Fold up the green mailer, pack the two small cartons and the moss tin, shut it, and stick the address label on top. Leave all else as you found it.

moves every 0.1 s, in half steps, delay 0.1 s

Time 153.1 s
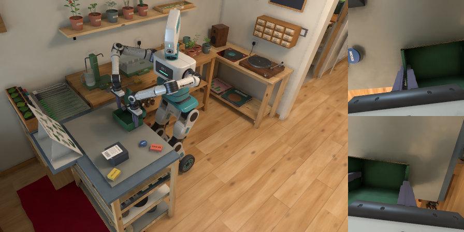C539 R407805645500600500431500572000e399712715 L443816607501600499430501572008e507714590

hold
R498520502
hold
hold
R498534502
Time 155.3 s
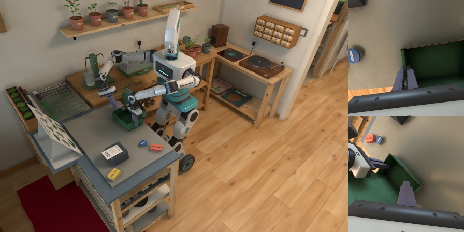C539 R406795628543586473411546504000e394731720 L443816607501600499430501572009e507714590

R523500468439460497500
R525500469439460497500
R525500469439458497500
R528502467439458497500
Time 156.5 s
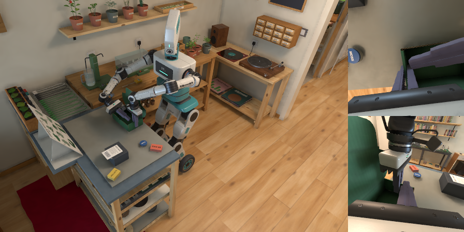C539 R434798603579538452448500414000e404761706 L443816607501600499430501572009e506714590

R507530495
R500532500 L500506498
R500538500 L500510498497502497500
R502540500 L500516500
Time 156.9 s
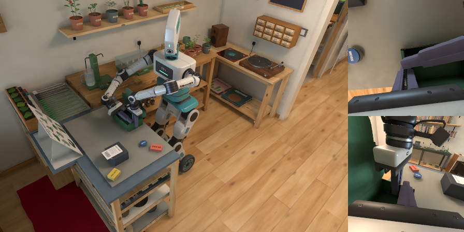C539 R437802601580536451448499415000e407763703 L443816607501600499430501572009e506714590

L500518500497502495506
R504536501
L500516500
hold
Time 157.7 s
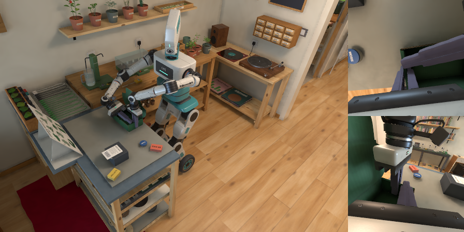C539 R436802601580535451448498415000e407764703 L443817607502600498431502572010e506715590

hold
hold
hold
hold
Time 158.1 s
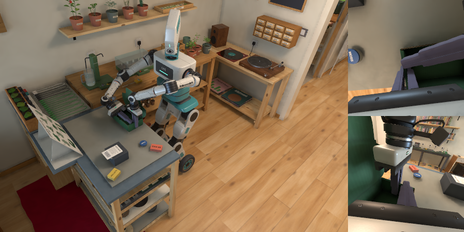C539 R436802601580535451448499415000e407764703 L443817607502600498431502572009e506715590

hold
hold
L500506500500502500513
L500496500503502503500
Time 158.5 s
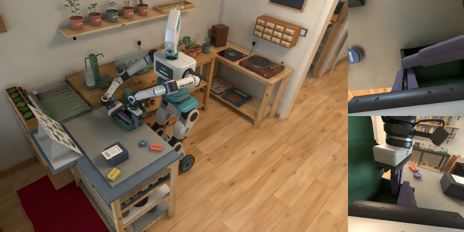C539 R436802601580535451448499415000e407764703 L443817607502600498431502572009e506715590

L498470502
L498440500
L498426502
L500430500
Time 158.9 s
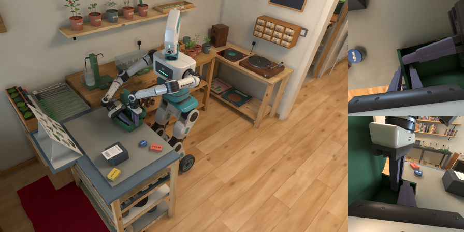C539 R437806601579537452448500415000e408765703 L443811607500600500431500573022e509711589

L498460500
L498488500
hold
L500500500500500500478
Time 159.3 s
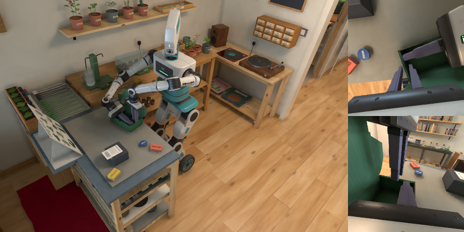C539 R437807601579538452448500415000e408764703 L443801607500600500431500573022e511707590

hold
hold
L500502500
L500504500
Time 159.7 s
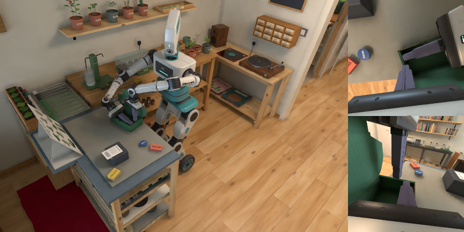C539 R437806601579538452448500415000e408764703 L443801607500600500431500573000e511707590

L500520500
L500536500
L500544500e489516502
L502544498e489514502
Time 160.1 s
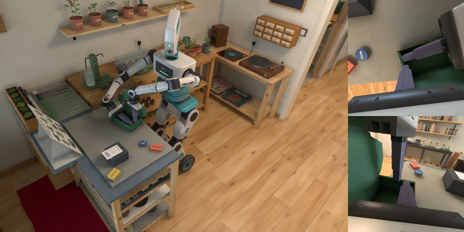C539 R437806601579538452448500415000e408764703 L443805608500600500431500573000e510709590

L502546498
hold
hold
hold
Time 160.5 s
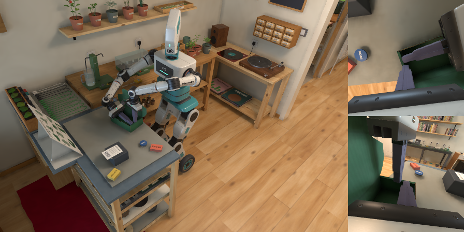C539 R437806602579538452448500415000e408764703 L443805608500600500431500573000e509708590

hold
R485476503
R469450510502500502500 L502544498
R443446524505500507500 L502526498
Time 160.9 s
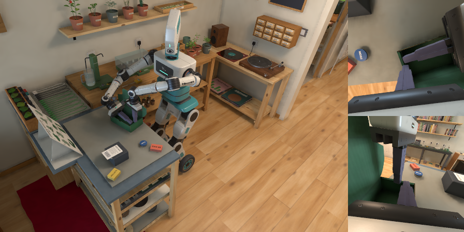C539 R436802602579538452448499415000e407763704 L443805608500600500431500573000e509708590

R422454538509498514540 L503502497
R412458548512498521500 L506474493
R416462557515496526500 L511448486500496502540
R423466569521496535500 L539452474498484502540
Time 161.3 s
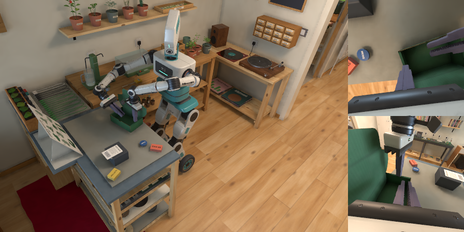C539 R418792611573551455449499414021e400753709 L443801606501600500431501572000e510707590

R428468576524496542500 L569476458498470502540
R433468582527496545500e480418545 L589494448498462502540
R438466585529494547500 L598502446496460501540e598498464
R438464585528494549500 L600506444496460499540e606524458
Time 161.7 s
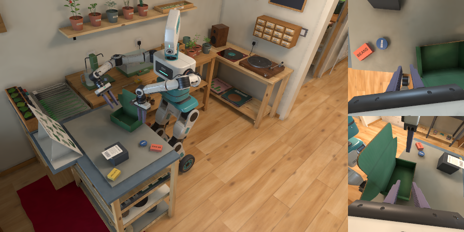C539 R402784628553579469451498413040e395737718 L459796597499600498416501554038e525701585

R436466584526496549500 L599506442496458499538e608532464
R436464586527496547500 L601508442496458499500e610538473
R436462586529494547500 L600506446496460499500e613546482
R445464574526494542500 L600506444496460499500e608548493
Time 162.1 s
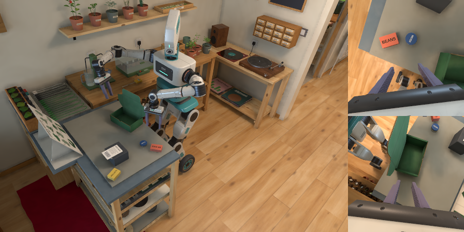C539 R386775650516598490456498410040e394718728 L485797583499600494402501521084e557710577

R457472558519496533500 L598508444496460499500e606550503
R474486533512498519500 L584506451496464499500e594548508
R492496510 L568504462496470499500
L538504478496484499500
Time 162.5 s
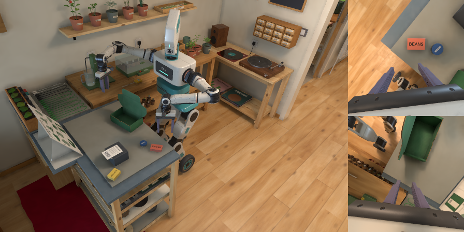C539 R380771658500600500457499410040e395714731 L502798574500600492400500496084e574719578

L512502492498496498500
hold
hold
hold
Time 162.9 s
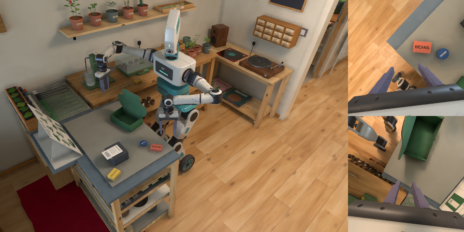C539 R380771658500600500457500410040e395714731 L505799572501600491400501492084e579721579

hold
B504500495
B516500481
R496502501 B531499463
B542498451
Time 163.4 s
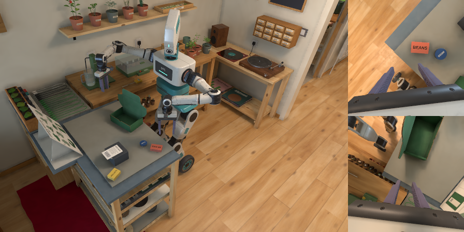C539 R378770660499600500455499411040e393714732 L500798571501600491400500494084e574721576

L494502499 B544498448
B538498455
B524499471
B508500489
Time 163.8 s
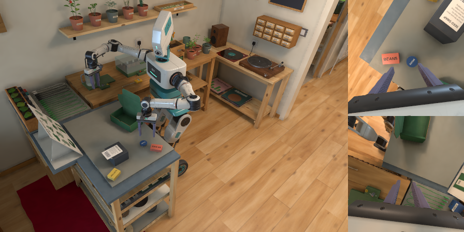C539 R357771670500600500442500418040e385714739 L466799564500600491400501509084e539721558

R506496499 L506498501
hold
hold
hold
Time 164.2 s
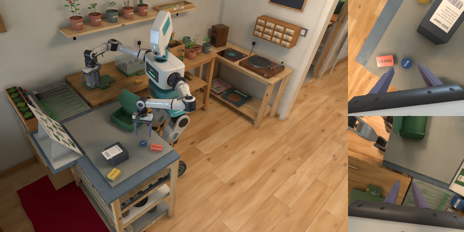C539 R356771671500600500441500419040e384714740 L462799564500600491401501511084e536721556

hold
hold
L498524498500500500494
L498548498
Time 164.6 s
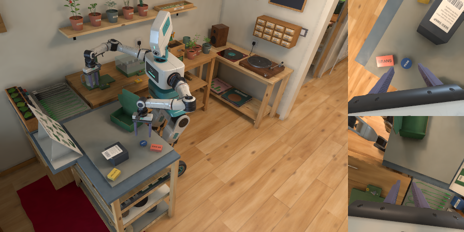C539 R356771671500600500441500419040e384714740 L462799564500600491401501511084e535721556

L499560496
L497562495500498502500e491524496
L497554497e493522496
L498542500e497516497
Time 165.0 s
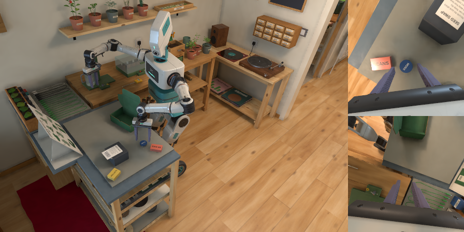C539 R356771671500600500441500419040e384714740 L462811563500600491401501510078e533725555

L500534500
L500530500
L500518500
L500506500
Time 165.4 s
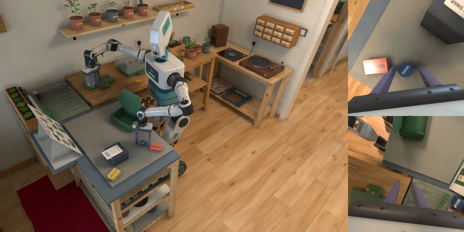C539 R356771671500600500441500419040e384714740 L462820563500600491401501510078e531728555

hold
L500500500500500500460
L500500500500500500460
L500500500500500500460
hold
L500500500500500500460
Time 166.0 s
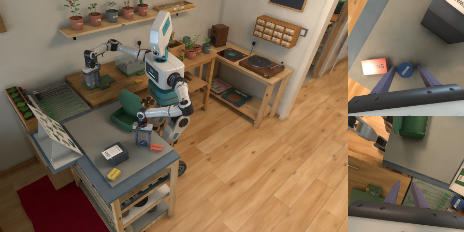C539 R356771671500600500441500419040e384714740 L461820563499600491401500510064e531728555

L500500500500500500460
L500500500500500500490
L500500500500500500490
L500500500500500500490
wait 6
L500498500
hold
hold
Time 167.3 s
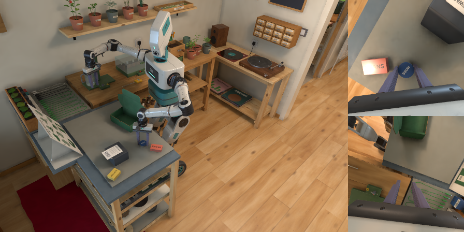C539 R356771671500600500441500419040e384714740 L461820563499600491401500510052e531728555

hold
L494474509
L486448519500502500500
L469436540500506500500
L451436563500512500500
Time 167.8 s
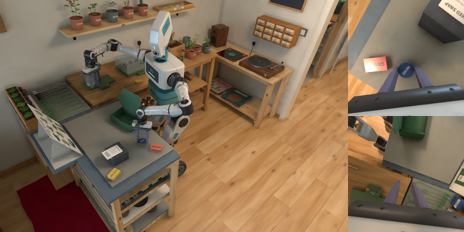C539 R356771671500600500441500419040e384714740 L460814565499600491401500511052e531726555

L440446577500516500500e421460505
L435458584502520500500e412460511
L432470587502522500500e406468516
L429476589502524500500e403476524
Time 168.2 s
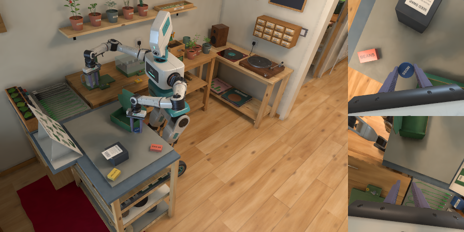C539 R356771671500600500441500419040e384714740 L447802580498600491403500523052e515718556

L429482589502524500500e401482532
L429488591502524500500e404486538
L429494591502526502500
L432500587500528502500
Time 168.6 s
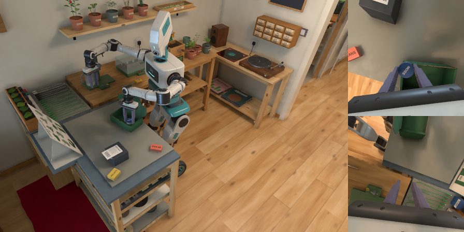C539 R356771671500600500441500419040e384714740 L431798600497600492408501540052e492713563

L446506570500528502500
L463512549502524502500
L480510524
hold
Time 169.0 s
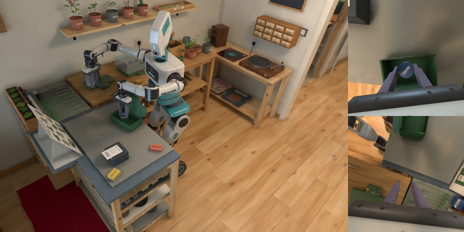C539 R356771671500600500441500419040e384714740 L419799616495600493418501558052e477714572

hold
L500498500500502500500
hold
hold
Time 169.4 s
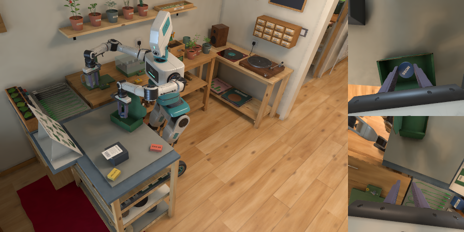C539 R356771671500600500441500419040e384714740 L418799617495600493419500559052e476715572

hold
L498522498
L498544498500498500500
L498556498
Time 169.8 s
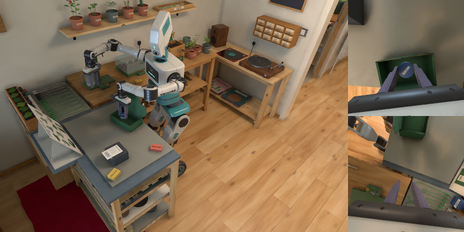C539 R356771671500600500441500419040e384714740 L418803617495600493419500559052e476716572

L500556500
L500552500
L500546500e491518504
L500538500
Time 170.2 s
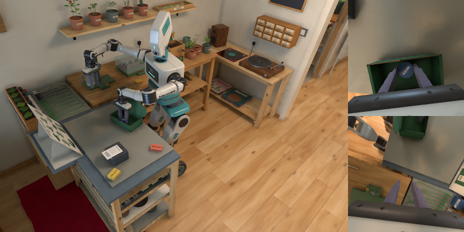C539 R356771671500600500441500419040e384714740 L418815616495600493419500559052e473722572

L500526500500500500510
L500512500500500500506
L500504500
hold
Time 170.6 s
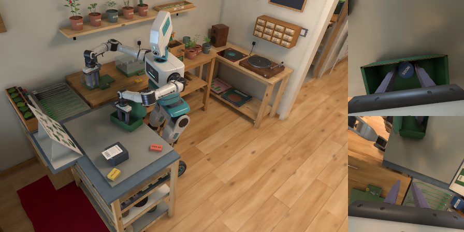C539 R356771671500600500441500419040e384714740 L418819616495600493419500559062e472725573

hold
hold
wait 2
L500470500
L500438500
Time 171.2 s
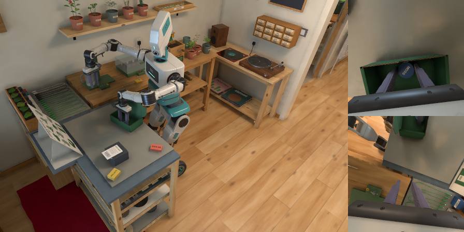C539 R356771671500600500441500419040e384714740 L418819616495600493419500559058e472725573

L500422500
L505420495500504498521
L533436470499520496500
L564456442500538492500
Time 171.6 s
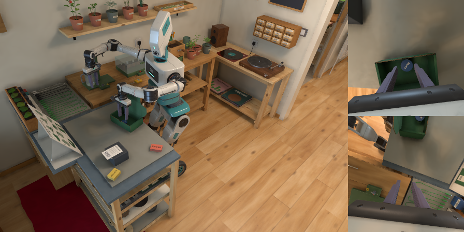C539 R356771672500600500441500419040e384714740 L421801614495600493423501564058e479716570

L581476428502540492500e591488450
L584490424502536492500
L584498424502534492500
L585504422502534492500
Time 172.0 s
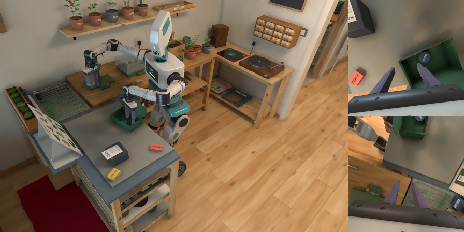C539 R356771671500600500441500419040e384714740 L437797600498600495442503581079e495714561

L587506421500532492500
L585508422500532492500
L584510424502532492500
L585512422501532494500
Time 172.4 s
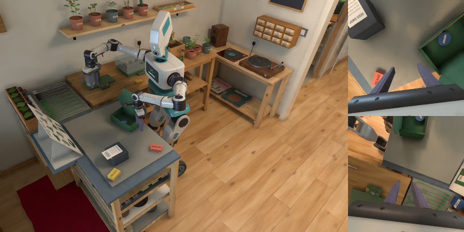C539 R356771671500600500441500419040e384714740 L456798583502600496465504593079e520720555

L585514422501532494500
L582514424502532492500
L582518424504534493500
L579524427504536493500
